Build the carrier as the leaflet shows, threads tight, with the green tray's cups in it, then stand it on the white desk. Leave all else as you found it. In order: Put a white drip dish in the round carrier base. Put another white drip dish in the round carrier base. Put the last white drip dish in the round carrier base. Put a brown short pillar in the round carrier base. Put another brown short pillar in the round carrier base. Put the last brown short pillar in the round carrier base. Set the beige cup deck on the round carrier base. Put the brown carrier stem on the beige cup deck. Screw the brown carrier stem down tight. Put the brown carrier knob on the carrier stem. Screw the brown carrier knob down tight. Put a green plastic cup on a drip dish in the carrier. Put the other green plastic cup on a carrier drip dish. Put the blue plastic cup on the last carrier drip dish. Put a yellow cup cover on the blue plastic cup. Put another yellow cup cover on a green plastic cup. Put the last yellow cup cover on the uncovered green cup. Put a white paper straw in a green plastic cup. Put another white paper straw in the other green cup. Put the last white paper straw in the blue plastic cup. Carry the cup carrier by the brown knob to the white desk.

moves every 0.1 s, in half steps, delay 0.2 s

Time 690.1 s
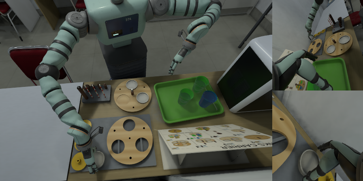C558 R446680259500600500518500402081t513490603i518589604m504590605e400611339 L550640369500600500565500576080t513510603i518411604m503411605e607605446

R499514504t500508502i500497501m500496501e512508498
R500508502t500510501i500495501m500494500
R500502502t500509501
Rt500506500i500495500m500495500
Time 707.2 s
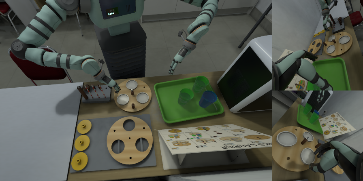C558 R458664353503600501587498450028t513519604i520560605m505560605e364595369 L551640369500600500565500576080t513510603i518411604m503411605e600596450

R408502547500484502500
R432512534500488502500
R459522520500494502500
R480516509
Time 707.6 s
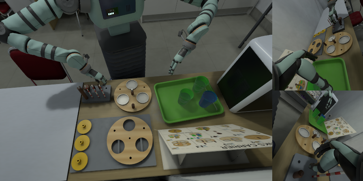C558 R438664364501600500592499461028t513519604i520560605m505560605e353583380 L550640369500600500565500576080t513510603i518411604m503411605e600596450

hold
hold
R500498502500498500500
hold
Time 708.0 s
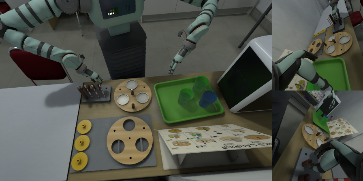C558 R435667365501600500593500462028t513519604i520560605m505560605e352583381 L551640369500600500565500576080t513510603i518411604m503411605e600596450

hold
R500518502
R500538502500500502500
R500542502
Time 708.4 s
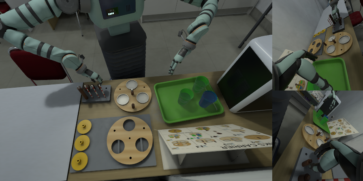C558 R434668365501600500593500463028t513519604i520560605m505560605e352584381 L550640369500600500565500576080t513510603i518411604m503411605e600596450

R500538502t500503500i500498500m501498500
R500522502t500505500i500496500m501496500
R500506502t500505500i500496500m500496500
Rt500505500i500496500m500496500
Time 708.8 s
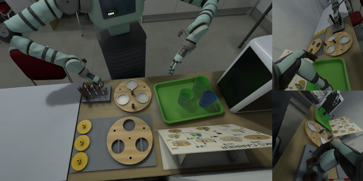C558 R434677365500600500593500463026t513520604i520559605m505559605e353591381 L550640369500600500565500576080t513510603i518411604m503411605e600596450

Rt500504500i500496500m500496500
Rt500504500i500496500m500496500
Rt499504500i500495500m500496500
Rt499500500i500495500m500500501
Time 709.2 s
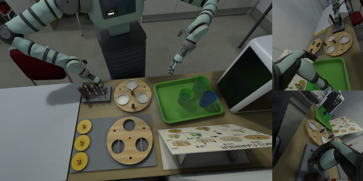C558 R434677365500600500593500463015t513526605i520554605m506553605e353591381 L551640369500600500565500576080t513510603i518411604m503411605e600596450

Rt500502499i499500500m500499500
Rt501507498i499499499m500498499
R500494502t501511497i499497499m500495498
R502480502t501512496i499495498m499495497
